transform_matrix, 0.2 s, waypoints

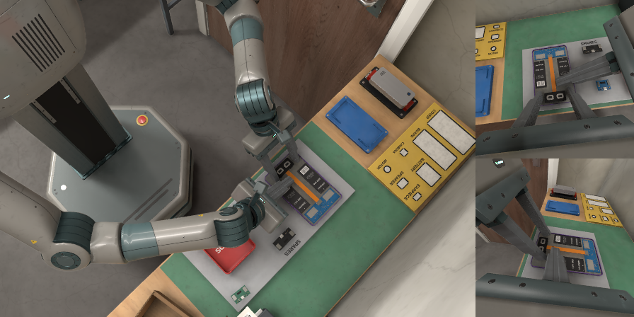R 574 282 30, 0 77 -64, 100 1 1, 0. L 540 305 34, 47 0 -88, 1 -100 0, 64. Base. Camera 693 -11 1179, -21 21 -96, 70 72 0
right matrix: -0.011 1.000 -0.004 0.574 0.640 0.010 0.768 0.282 0.768 0.006 -0.640 0.030; gripper: 0.000
left matrix: 0.882 0.010 0.471 0.540 0.010 -1.000 0.002 0.305 0.471 0.003 -0.882 0.034; gripper: 0.064
base: 0.000 0.000 0.000

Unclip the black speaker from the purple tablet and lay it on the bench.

right matrix: -0.012 1.000 -0.003 0.573 0.670 0.010 0.742 0.278 0.742 0.007 -0.670 0.014
left matrix: 0.882 0.010 0.470 0.540 0.010 -1.000 0.002 0.305 0.470 0.003 -0.883 0.040; gripper: 0.045
base: 0.000 0.001 -0.001
